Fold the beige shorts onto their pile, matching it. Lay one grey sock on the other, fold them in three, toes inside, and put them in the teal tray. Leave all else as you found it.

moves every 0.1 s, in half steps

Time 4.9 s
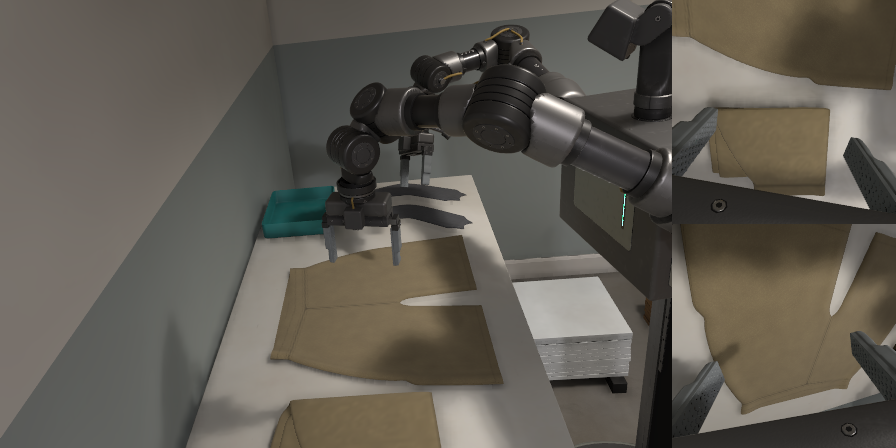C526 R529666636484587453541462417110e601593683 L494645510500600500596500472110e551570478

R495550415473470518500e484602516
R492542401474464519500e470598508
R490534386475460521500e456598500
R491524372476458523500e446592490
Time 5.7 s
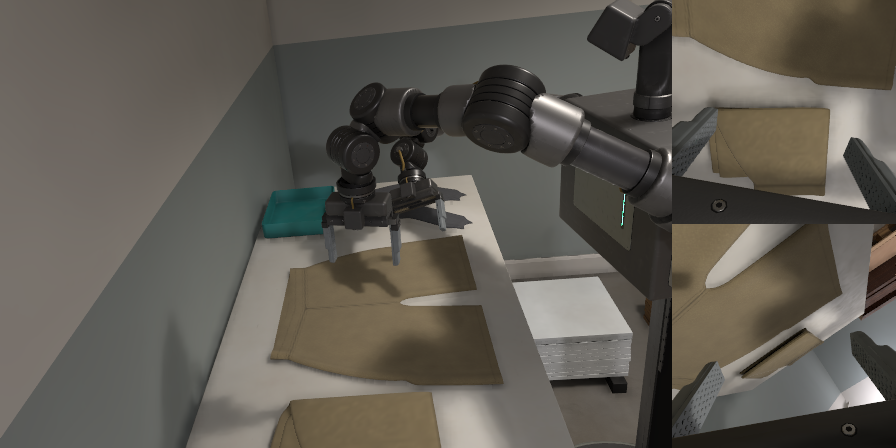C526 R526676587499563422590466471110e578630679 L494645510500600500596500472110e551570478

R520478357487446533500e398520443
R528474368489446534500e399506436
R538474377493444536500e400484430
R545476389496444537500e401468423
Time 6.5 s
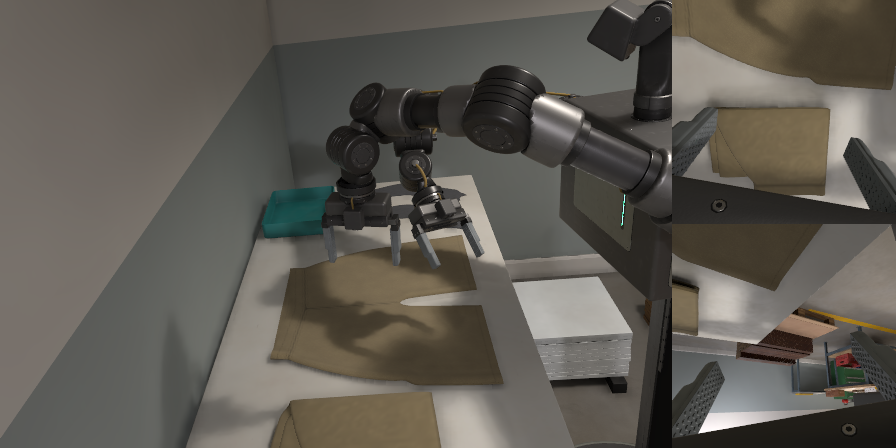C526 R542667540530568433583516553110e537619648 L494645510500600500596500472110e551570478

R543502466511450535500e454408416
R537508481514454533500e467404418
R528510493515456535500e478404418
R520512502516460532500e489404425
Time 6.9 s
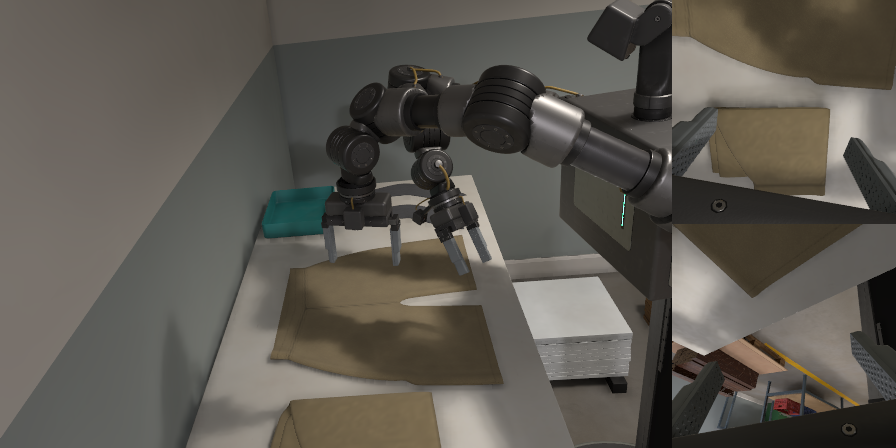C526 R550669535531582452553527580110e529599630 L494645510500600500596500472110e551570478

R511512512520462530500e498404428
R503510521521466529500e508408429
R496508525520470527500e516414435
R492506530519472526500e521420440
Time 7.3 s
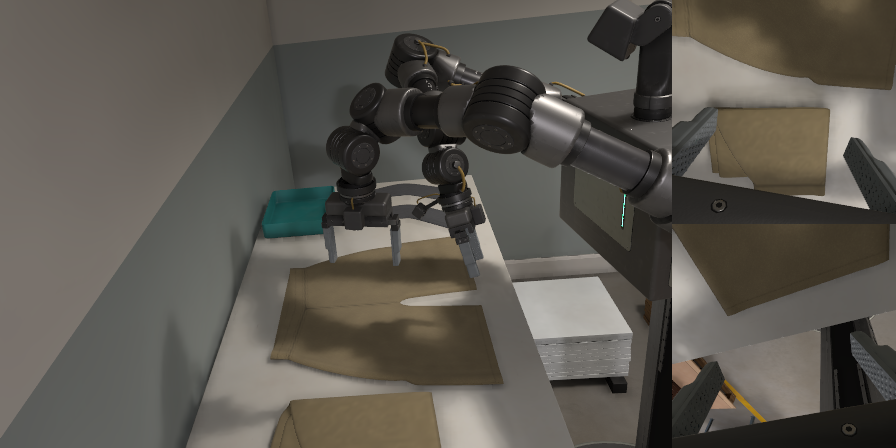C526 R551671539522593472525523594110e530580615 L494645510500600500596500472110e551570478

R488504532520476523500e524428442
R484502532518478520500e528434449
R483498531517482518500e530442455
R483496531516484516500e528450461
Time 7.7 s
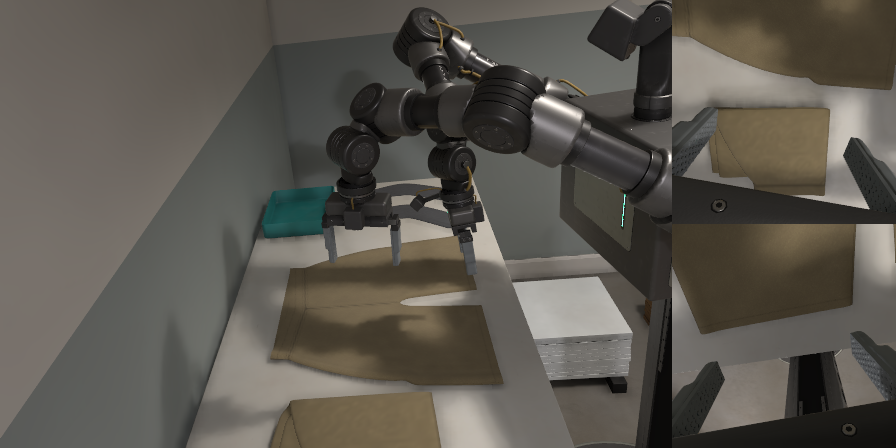C526 R548672546509599489504510599110e536565604 L494645510500600500596500472110e551570478

R484496528515488514500e526458464
R486494524511490512500e523464471
R489494520510492510500e519472477
R490496515507494508500e515480482
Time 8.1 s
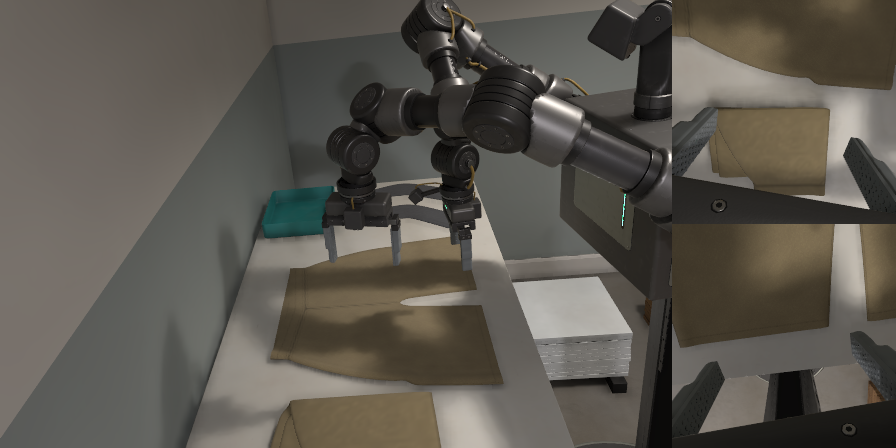C526 R545671551502600498496502600110e541558598 L494645510500600500596500472110e551570478

R492498509505496504500
R498498504
R501500502501500502500
hold
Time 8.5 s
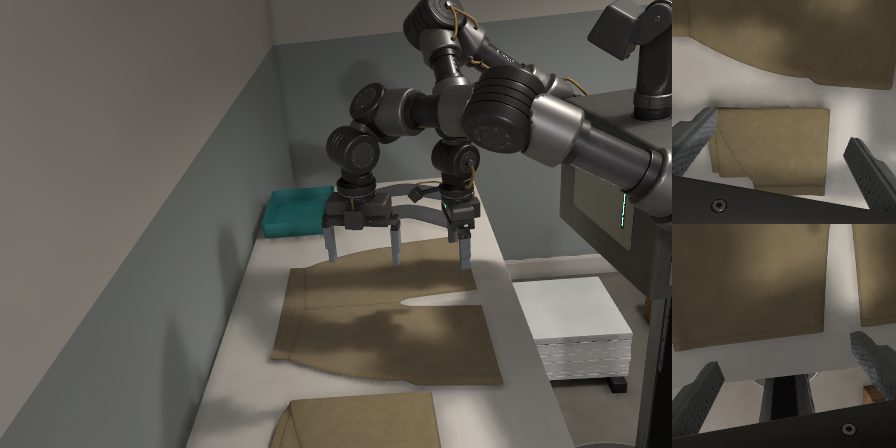C526 R544670552500600500495500600110e542556596 L494645510500600500596500472110e551570478

hold
hold
B506500492
B518500476
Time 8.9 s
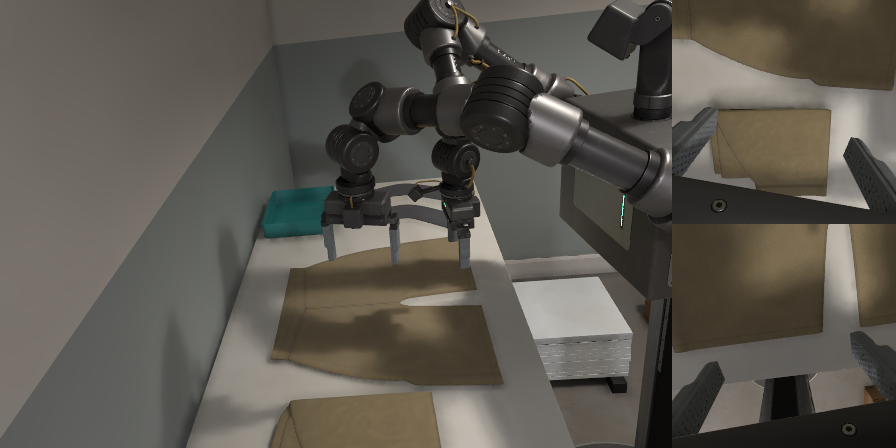C526 R543670553499600500497500600110e542556597 L493645512499600501595501470110e549570478

B531499458
R489504504 L490506506 B539498446
B542498443
R500500504 B539498449
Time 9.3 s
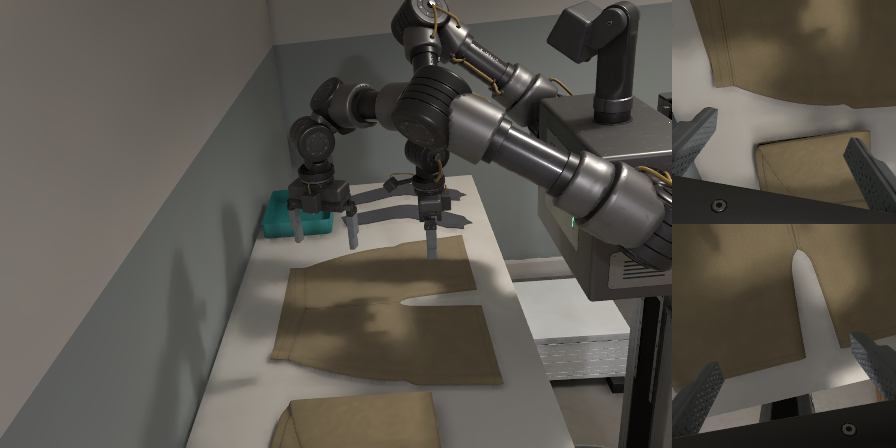C526 R530671568500600500513500599110e537556610 L474646536500600500590500456110e527570491

B529499461
L509494495 B515500480
R508496493
L508494491
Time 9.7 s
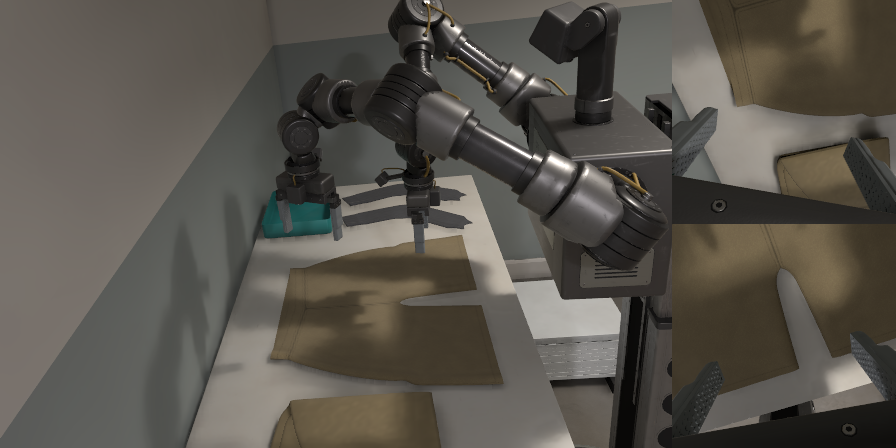C526 R527670573500600500518500598110e535556617 L469645543500600500587500451110e517570499

R502498496
hold
hold
hold
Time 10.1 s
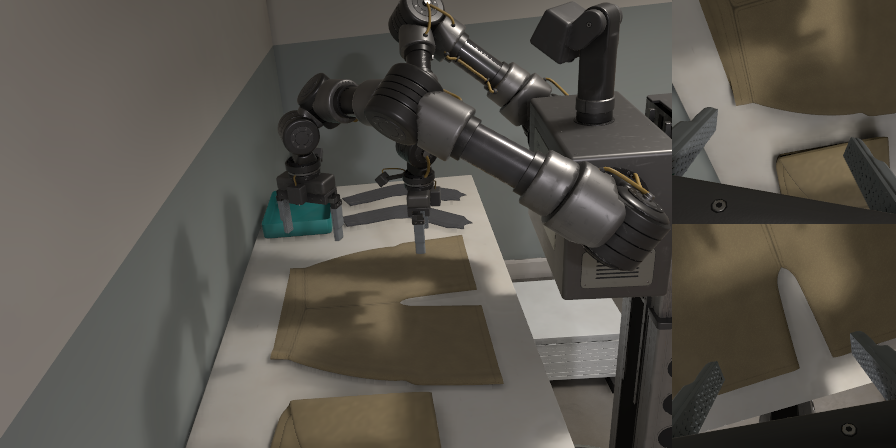C526 R527670573500600500518500598110e535556616 L469645543500600500587500451110e517570499

L502498499
hold
hold
R501502495 L497502499500496500500
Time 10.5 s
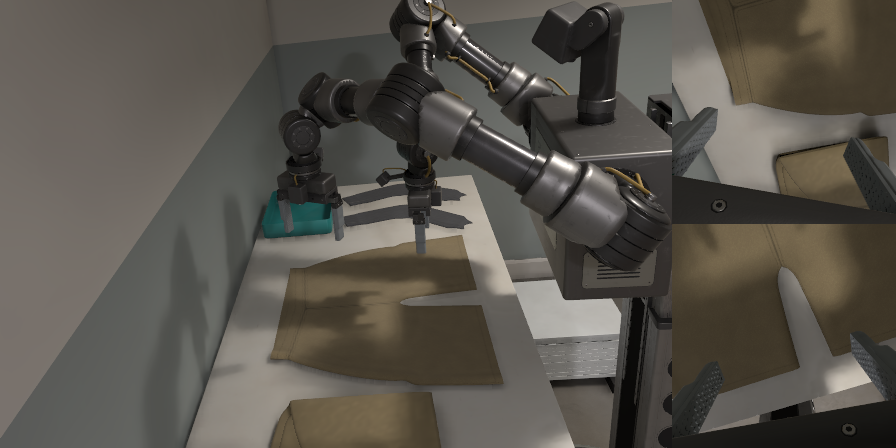C526 R527670573500600500518500598110e535556616 L469645543500600500587500451110e517570499

R506502490499500498497e492510498 L495504499501492502496
R510502481e489510493 L493506495502486503500
R511502475501498497493 L492508493502482503493
R514502469 L489510493502478503500
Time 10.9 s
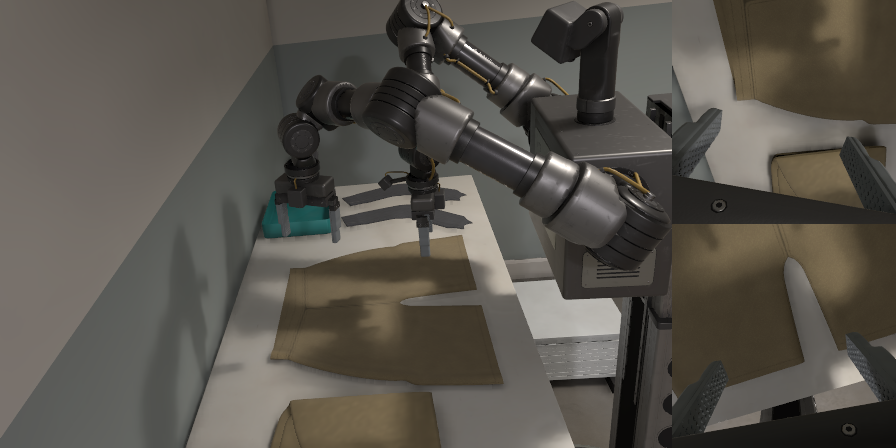C526 R529671569501600500517500599103e533557614 L468647542498600501592503461103e516571497

R517504465501498497497 L488514491505474504496
R518506462500498496500 L486516492505472504500
R517508461500498496497 L485516490503472505496
R518510462498498497500 L483518491503472505500
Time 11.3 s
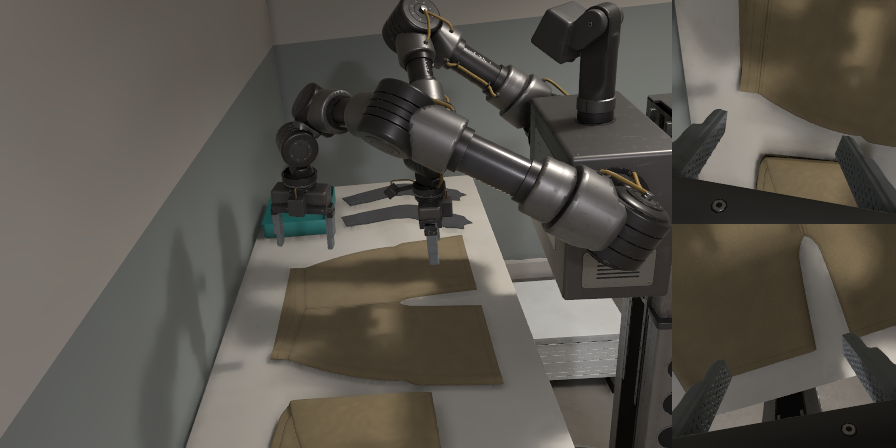C526 R533672560504600500516499599097e531558606 L464650540494600503598507481095e513574493

R518510462498498497496 L484518493503472505497
R518510462500496496500 L485518495503472505500
R516510463500496496497 L486520492504472507496
R516510463e494508462 L486522492504470507500
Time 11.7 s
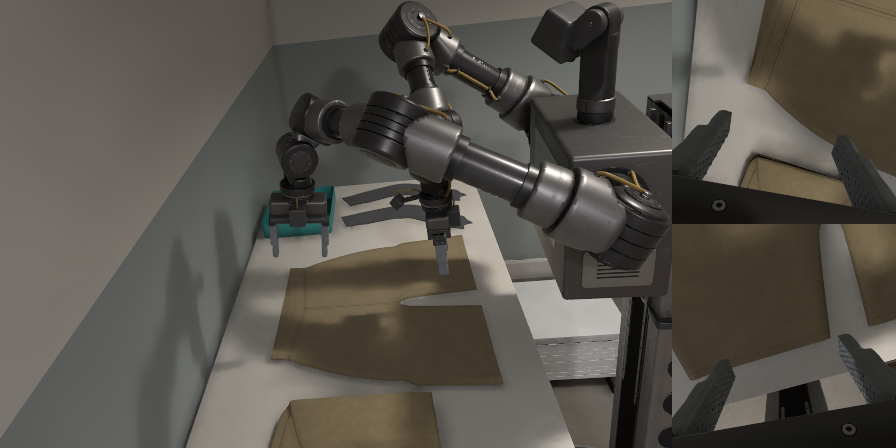C526 R536675552507600500513499599090e529561598 L461654539489599504599511503088e510577489

R516512463500498496496e496508461 L487522494505470504496
R516512463 L487524494505472504500
R514512464498498497497 L485522495503472505496
R514514464498498497500 L485524495503472505500
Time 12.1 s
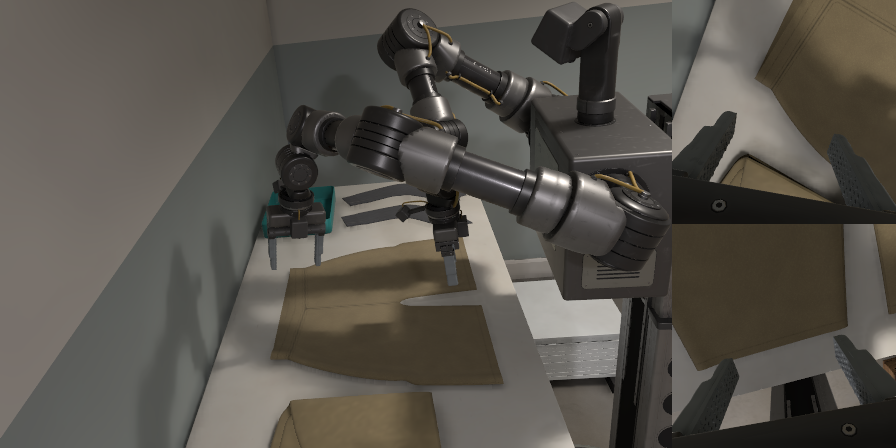C526 R539677544509600499512500599083e527563590 L458660537484599504596514525080e507581487

R512514465500498496497 L486524496503472505497
R512514465501498497500 L488526495503472505500
R512514465499498498496 L488526495504472507496
R512516465498498497500 L488526495504472507500
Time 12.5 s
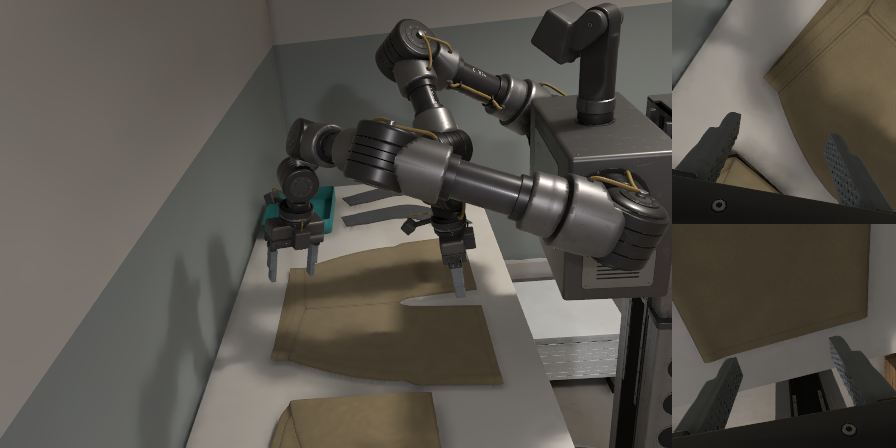C526 R542681537512599499511499599076e526567582 L455665536479598503588517545073e505586486

R512516468500498496497 L486526496503472505496
R510516469500496496500 L485526497505472504500
R509516467500496496496e499514466 L487530498505472504500
R510516465 L487530498507472505500
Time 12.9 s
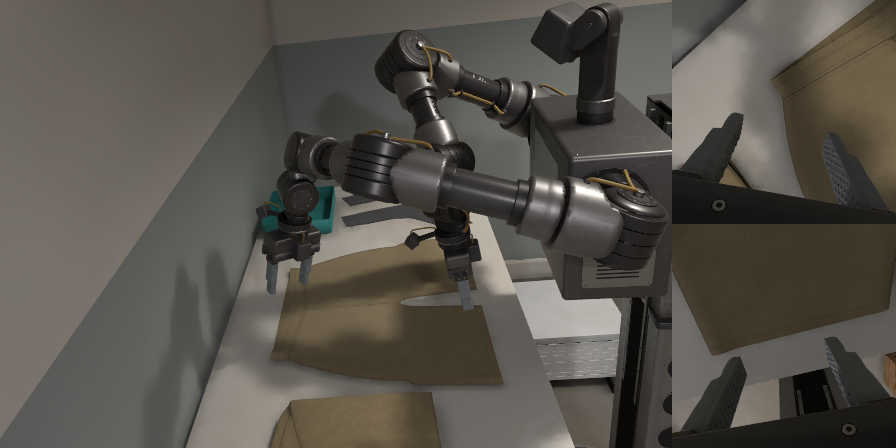C526 R544684530515599500508499600069e525571575 L452671536476597501577518561069e504591486

R511516466499498498497 L487530498510472506494
R509516467500498496500e488532479 L487530498510472506500
R507518468500500496497e484542484 L488534500510474506500
R508520470500500496500e486542480 L488536503510474506500
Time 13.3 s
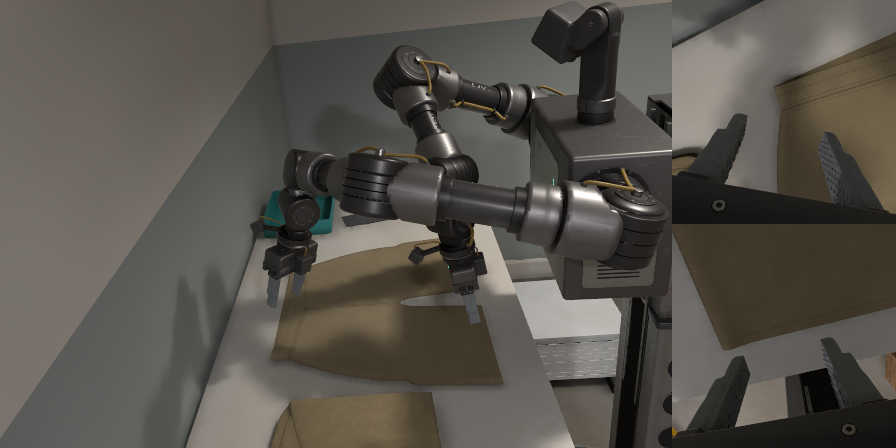C526 R546688522518598500507499600063e523577570 L449679536472596504560515579063e502597484

R508522470501498497496e490540478 L489536502510474506495
R507522468501498497500e494538473 L488536500512474505500
R507524468501498497497e492542477 L488538500512474505497
R508526470501500497500e487550482 L488540500510474506500
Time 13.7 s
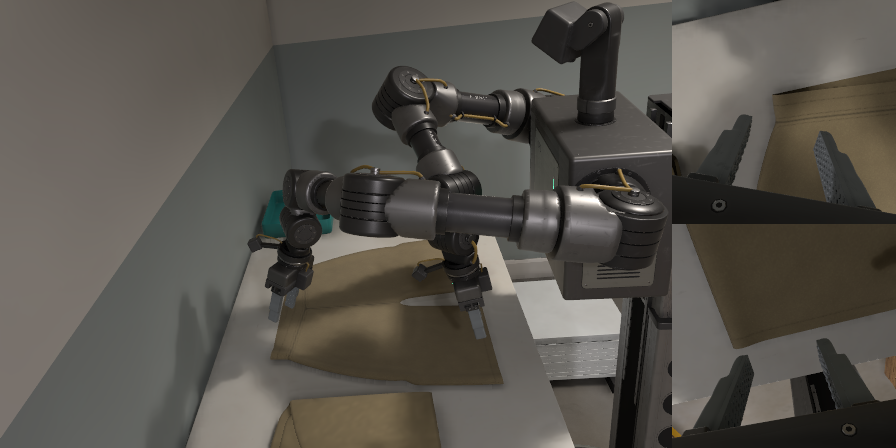C526 R547693516520598501506498600056e521586565 L447687536467594505542510590055e500604482

R507526473500500496496e490552483 L488542503510474506497
R506528471500498496500e496544477 L488542503510472506500
R506528471501498497497e499542475 L489542502510474506497
R508528470501500497500e493564483 L489542502510474506500
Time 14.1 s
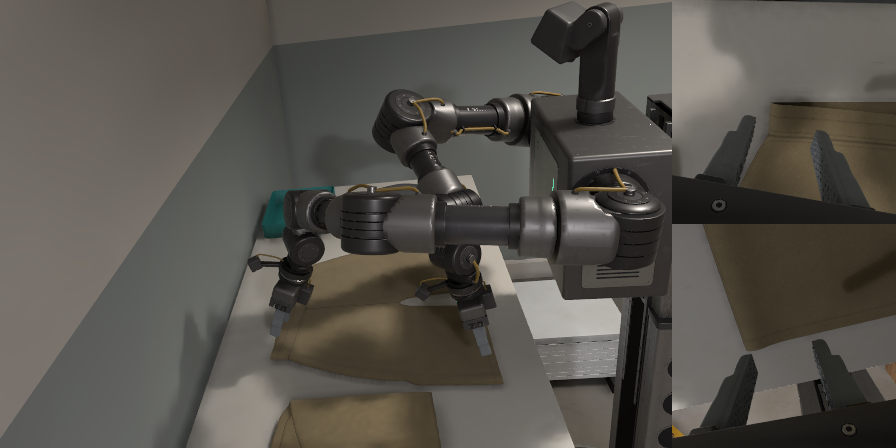C526 R549699509523597502505497600049e519596560 L444696536463593506523504597049e499612482

R506528471501500497500e485592495 L489542502510474506500
R505526476501498497500e487604498 L490538503509478504500
R503522482501498497497e494600497 L492532502507482505497
R504514486e500582496 L496522500505486504500
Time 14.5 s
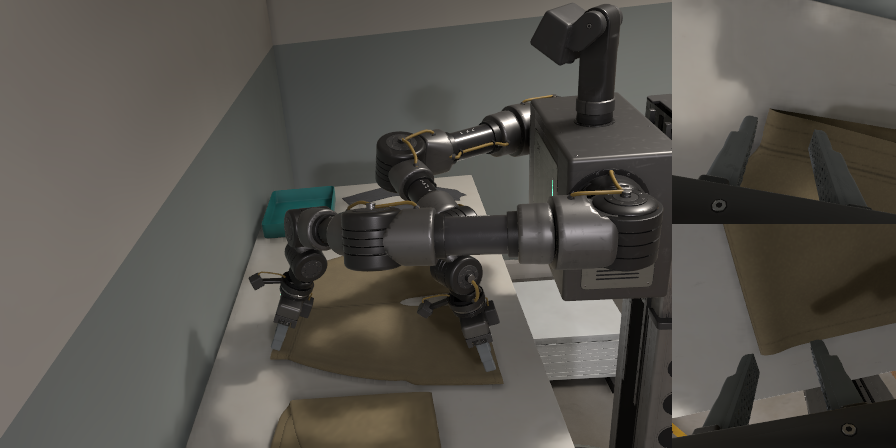C526 R549704504526597502504497600046e517617559 L442704536459591505507498600046e499620483

R504510491e503564498 L498514501504490502500
R502508496500500500500e502538496 L501510502
R500502500e501514497 L498502501
hold
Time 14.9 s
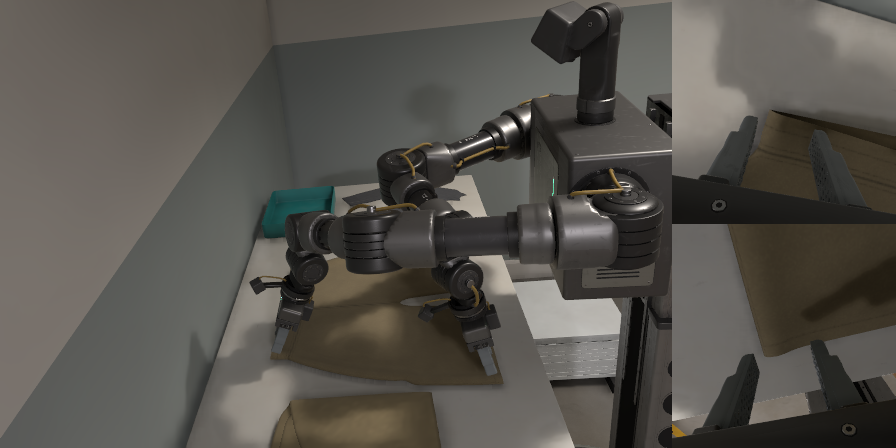C526 R550705504526596502504497600046e518626559 L442705537458591505504497600046e499621484

hold
R502506499 L503506501
R503514501 L501512502
R501518502 L501516502
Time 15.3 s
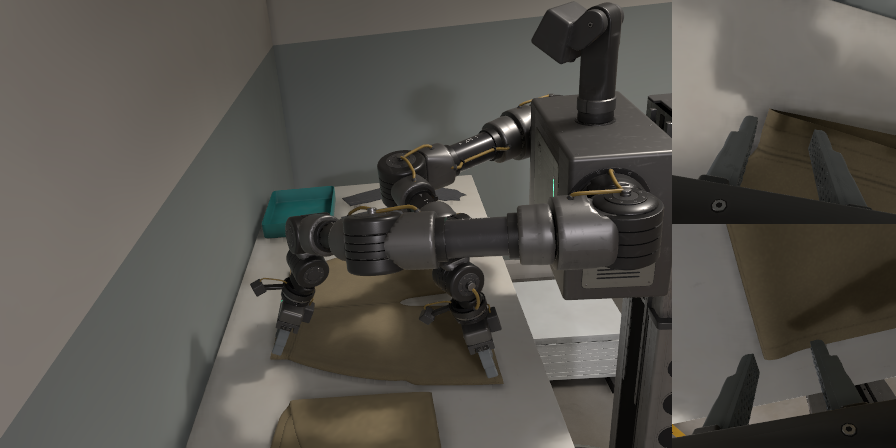C526 R550707504526597502504497600046e518627559 L442707537458591505505497600046e500622484

R499518503 L501518502
R500518500 L501518502
R502520499e503520498 L501518502
R503518501e503520501 L501516502
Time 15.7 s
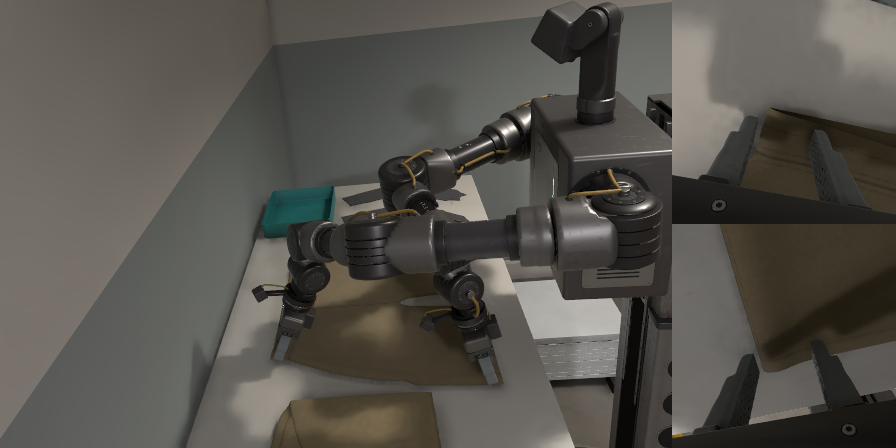C526 R550712504526596502504497600046e518630559 L442711537458591505504497600046e500625485

R501514502e502514499 L502514503
R498508501e501508502 L501508502
R500504500
L500500500
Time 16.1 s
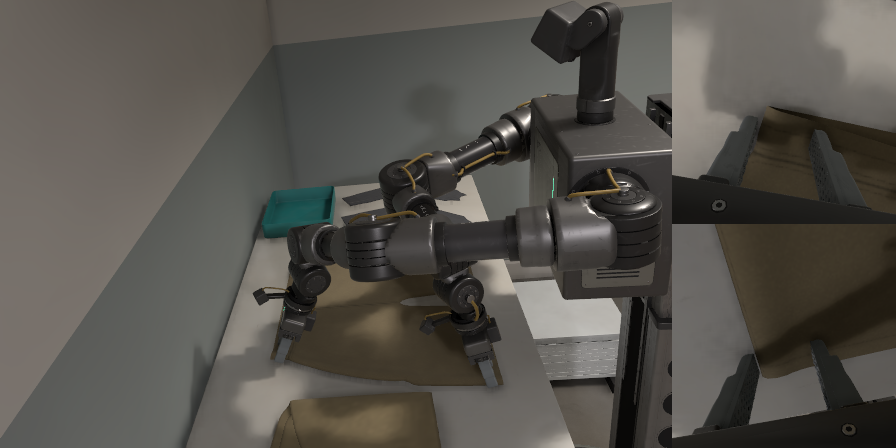C526 R550713504526596502504497600046e519633559 L442713537458591505505497600046e500626486

hold
hold
R500500500 L500502500
R500502500 L500504500
R500504500 L500506500
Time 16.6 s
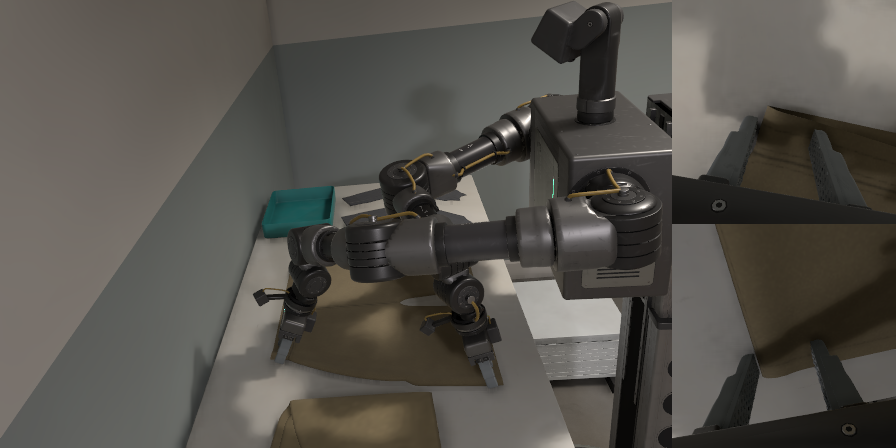C526 R550714504526597502504497600046e519633559 L442713538458591505505497600046e500627486

R500506500 L500506500
R500506500 L500506500
R500504500
R500506500
L500508500500500500500
